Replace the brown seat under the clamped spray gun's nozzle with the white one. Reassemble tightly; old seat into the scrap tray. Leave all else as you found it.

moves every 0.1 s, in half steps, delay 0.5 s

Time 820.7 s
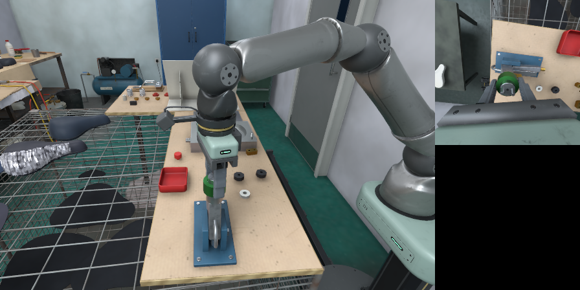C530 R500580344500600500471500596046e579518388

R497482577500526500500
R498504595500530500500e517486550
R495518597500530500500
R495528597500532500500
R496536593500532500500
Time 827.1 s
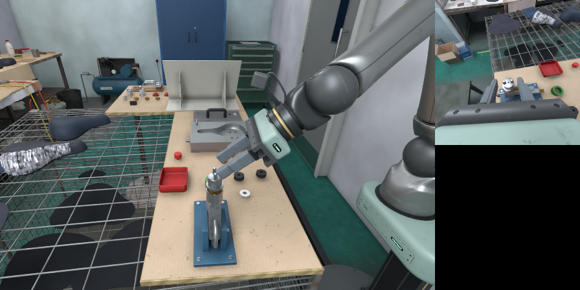C530 R502567344424565501501500600043e620494384

R500500502
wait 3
R488520500
R478540498502500500500
R480542498
R492530498
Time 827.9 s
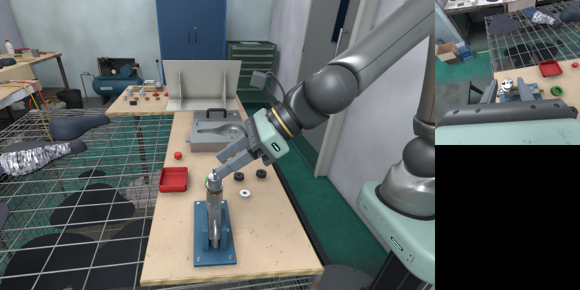C530 R502567344424565501501500600043e620494385

R500516502
hold
hold
hold
R498500500500500500480
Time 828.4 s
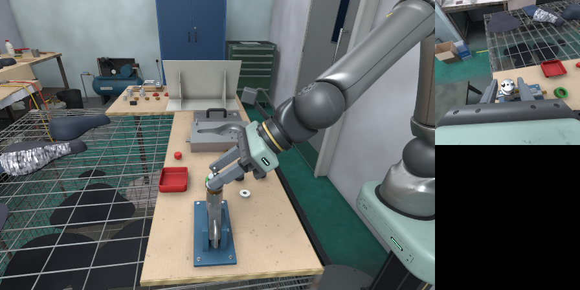C530 R498575344424565501501499600043e613496383

hold
R500500500
hold
hold
hold
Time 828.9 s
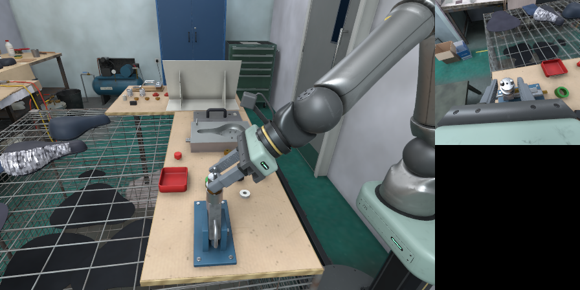C530 R498576344424565501501499600034e613496383

R500474500
R508452502
R541456510
R576472517
R598488519500498500500
R598508521
R576546517
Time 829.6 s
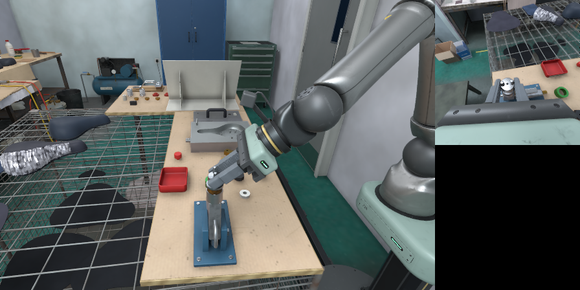C530 R498572344424565501501499600028e616495384

R551580512
R521602506
R508608502
R500610500
R500608498500498500500e399524505
